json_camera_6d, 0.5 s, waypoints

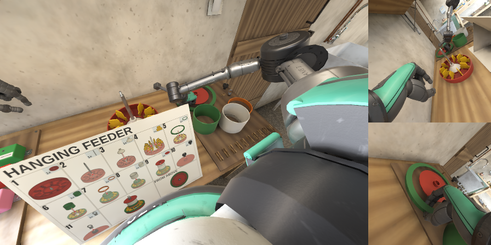R 6 -90 680, 2 54 84, 51 -73 46, 18, tips 14 30 124, 24 62 126, 6 63 125, -10 40 66, -22 39 59. L -483 -50 365, 23 39 89, -71 69 -12, 5, tips 15 -33 125, 16 -61 126, 6 -44 75, -10 -40 66, -22 -39 60. Base. Head -31 50. Camera 515, 3 -60 -80
{"right": {"position": [0.006, -0.090, 0.680], "rotation": [-0.861, -0.421, 0.284, 0.508, -0.732, 0.455], "gripper": 0.018, "thumb": [0.014, 0.030, 0.124], "index": [0.024, 0.062, 0.126], "middle": [0.006, 0.063, 0.125], "ring": [-0.010, 0.040, 0.066], "little": [-0.022, 0.039, 0.059]}, "left": {"position": [-0.483, -0.050, 0.365], "rotation": [0.662, 0.612, -0.432, -0.714, 0.690, -0.118], "gripper": 0.005, "thumb": [0.015, -0.033, 0.125], "index": [0.016, -0.061, 0.126], "middle": [0.006, -0.044, 0.075], "ring": [-0.010, -0.040, 0.066], "little": [-0.022, -0.039, 0.060]}, "base": [0.000, 0.000, 0.000], "head": [-0.549, 0.878]}

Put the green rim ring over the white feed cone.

{"right": {"position": [0.002, -0.092, 0.682], "rotation": [-0.842, -0.444, 0.307, 0.539, -0.717, 0.443], "gripper": 0.000, "thumb": [0.017, 0.047, 0.119], "index": [0.022, 0.052, 0.123], "middle": [0.006, 0.055, 0.123], "ring": [-0.010, 0.040, 0.063], "little": [-0.021, 0.040, 0.057]}, "left": {"position": [-0.483, -0.050, 0.365], "rotation": [0.663, 0.611, -0.433, -0.714, 0.690, -0.120], "gripper": 0.004, "thumb": [0.015, -0.033, 0.124], "index": [0.015, -0.062, 0.126], "middle": [0.006, -0.044, 0.074], "ring": [-0.010, -0.040, 0.066], "little": [-0.021, -0.039, 0.060]}, "base": [0.000, 0.000, 0.000], "head": [-0.548, 0.878]}
